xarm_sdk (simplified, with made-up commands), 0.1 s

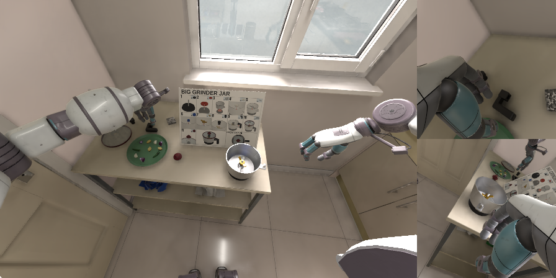R 443 -459 985, 1 0 -100, 27 96 0, 33, tips 22 31 153, 34 84 154, 9 85 154. L 761 273 930, -1 -1 -100, -63 -78 1, 42, tips 21 -27 153, 34 -89 154, 9 -89 154. Base. Camera 132 -5 1521, 63 -5 -78, -7 -100 0
right.set_servo_cartesian([443.3, -458.9, 985.3, 179.9, 0.4, 164.1])
right.set_gripper_position(234)
right.move_thumb(21.8, 31.4, 153.1)
right.move_index(33.8, 84.4, 154.1)
right.move_middle(9.5, 84.7, 154.2)
left.set_servo_cartesian([761.1, 272.6, 930.5, 179.3, 0.3, -39.1])
left.set_gripper_position(297)
left.move_thumb(21.2, -27.1, 152.9)
left.move_index(33.7, -88.6, 154.4)
left.move_middle(9.2, -89.4, 154.5)
base.move(0.0, 0.0, 0.0)

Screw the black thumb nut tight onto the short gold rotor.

right.set_servo_cartesian([443.4, -459.0, 985.5, 179.9, 0.4, 164.1])
right.set_gripper_position(235)
right.move_thumb(22.0, 31.2, 153.1)
right.move_index(33.7, 84.5, 154.0)
right.move_middle(9.4, 85.0, 154.2)
left.set_servo_cartesian([797.3, 322.1, 920.9, 179.9, 0.6, -25.1])
left.set_gripper_position(299)
left.move_thumb(21.3, -26.8, 152.9)
left.move_index(33.7, -88.7, 154.4)
left.move_middle(9.2, -89.4, 154.2)
base.move(0.1, -0.1, 0.0)
